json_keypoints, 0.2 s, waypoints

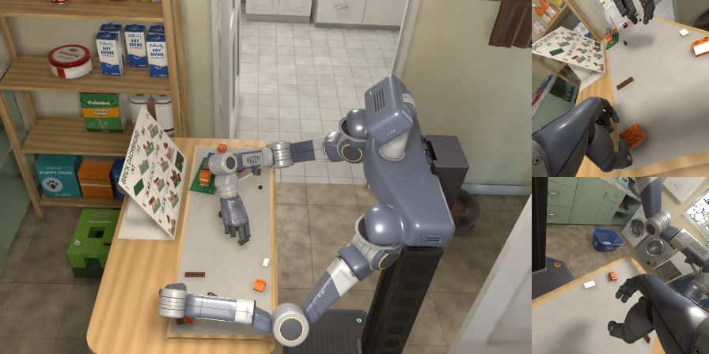R 444 -24 975, 0 0 -100, -38 93 0, 42, tips 15 18 124, 24 75 125, 6 75 125, -10 41 66, -21 39 60. L 604 220 905, 0 0 -100, -18 98 0, 19, tips 17 -23 106, 17 -70 108, 6 -44 74, -10 -40 66, -21 -39 60. Base. Camera 407 1103 2253, -2 -74 -67, -100 0 4
{"right": {"points": [444.1, -24.7, 1095.1, 455.7, -53.1, 975.0, 432.4, 4.3, 975.2], "thumb": [15.0, 18.1, 124.2], "index": [23.7, 74.9, 125.0], "middle": [6.4, 75.1, 125.4], "ring": [-9.7, 40.6, 66.0], "little": [-20.9, 39.3, 59.5]}, "left": {"points": [603.8, 219.6, 1025.1, 600.7, 238.8, 905.1, 607.7, 200.3, 905.1], "thumb": [16.6, -23.1, 106.1], "index": [17.0, -70.5, 107.7], "middle": [6.3, -43.9, 74.2], "ring": [-9.9, -40.0, 65.9], "little": [-21.0, -39.3, 59.6]}, "base": [0.0, 0.0, 0.000]}

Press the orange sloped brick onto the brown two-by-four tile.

{"right": {"points": [404.3, 45.6, 1065.1, 428.4, 26.4, 945.0, 379.2, 64.5, 945.2], "thumb": [15.0, 17.3, 124.2], "index": [23.7, 75.0, 124.9], "ring": [-9.7, 40.8, 65.7], "little": [-21.3, 39.2, 58.8]}, "left": {"points": [603.7, 226.9, 1021.7, 600.6, 246.3, 901.7, 607.4, 208.2, 901.6], "index": [16.9, -70.6, 107.7], "middle": [6.3, -43.2, 73.4], "ring": [-10.0, -39.9, 65.9], "little": [-21.3, -39.3, 59.0]}, "base": [0.0, -0.5, 0.000]}
